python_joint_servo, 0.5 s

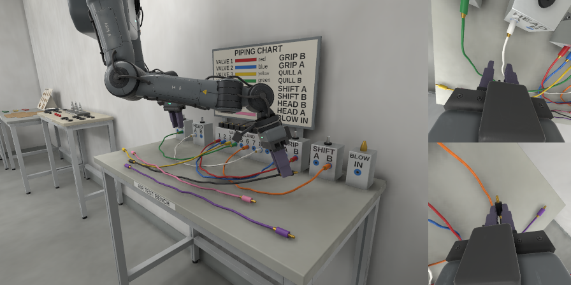R joints 5 16 15 78 -12 -66 1, 501 -502 85, 29 -24 -93, -9 -97 23, 13. L joints 0 28 -68 118 28 -93 87, 234 75 117, 13 7 -99, 70 -71 5, 27. Torso joints 666. Base. Camera 215 -1103 344, 15 95 -26, 99 -16 -3
right.servo_j([0.085, 0.287, 0.266, 1.359, -0.218, -1.154, 0.019])
right.gripper.move(0.013)
left.servo_j([-0.005, 0.489, -1.181, 2.065, 0.481, -1.632, 1.527])
left.gripper.move(0.027)
torso.move(0.666)
base.move(0.000, 0.000, 0.000)

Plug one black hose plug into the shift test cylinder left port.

right.servo_j([0.214, 0.378, -0.059, 1.260, -0.231, -1.040, -0.143])
right.gripper.move(0.000)
